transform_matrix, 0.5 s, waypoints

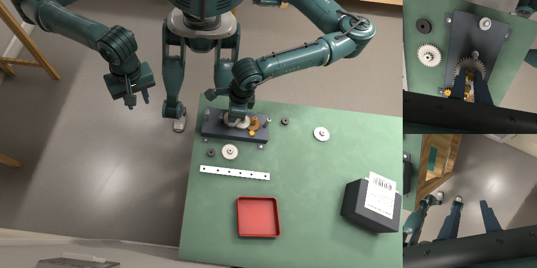R 460 -172 161, 1 0 -100, 48 -88 1, 37. L 443 114 78, 1 0 -100, -100 7 -1, 15. Base. Camera 815 -4 735, -42 3 -91, -4 100 5
right matrix: 0.878 0.478 0.010 0.460 0.478 -0.878 -0.003 -0.172 0.007 0.007 -1.000 0.161; gripper: 0.037
left matrix: -0.075 -0.997 0.006 0.443 -0.997 0.075 0.003 0.114 -0.004 -0.005 -1.000 0.078; gripper: 0.015
base: 0.000 0.000 0.000

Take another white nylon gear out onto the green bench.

right matrix: 0.878 0.478 0.009 0.460 0.478 -0.878 -0.003 -0.172 0.007 0.007 -1.000 0.161
left matrix: -0.076 -0.997 0.005 0.447 -0.997 0.076 0.002 0.117 -0.003 -0.005 -1.000 0.127; gripper: 0.009
